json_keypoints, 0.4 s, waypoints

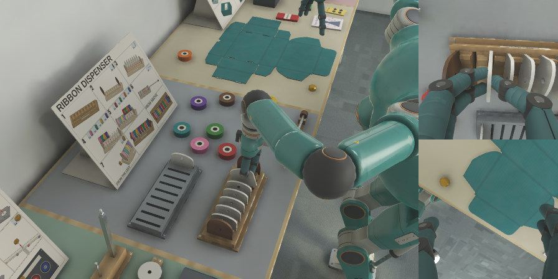R 379 -401 983, 0 0 -100, 57 -82 -1, 126, tips 0 -75 146, 12 74 147, -12 74 147. L 441 273 870, 4 -2 -100, 6 100 -1, 0, tips 0 10 145, 12 -7 146, -12 -7 146. Base. Camera 284 1079 1750, 23 -69 -68, -95 -31 -1
{"right": {"points": [379.8, -402.0, 1103.2, 337.6, -341.6, 983.6, 421.3, -461.4, 982.9], "thumb": [0.0, -74.9, 145.6], "index": [11.5, 73.7, 146.7], "middle": [-11.5, 73.7, 146.7]}, "left": {"points": [435.9, 274.8, 989.4, 441.7, 282.9, 869.4, 440.4, 262.9, 869.7], "thumb": [0.0, 10.1, 144.9], "index": [11.5, -6.8, 146.1], "middle": [-11.5, -6.6, 145.9]}, "base": [0.0, 0.0, 0.000]}

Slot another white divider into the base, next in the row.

{"right": {"middle": [-11.5, 73.6, 146.8]}, "left": {"points": [429.6, 275.6, 987.3, 440.7, 283.4, 867.7, 439.4, 263.4, 867.9], "thumb": [0.0, -5.4, 137.3], "index": [11.5, 3.2, 142.1], "middle": [-11.5, 2.8, 141.6]}}
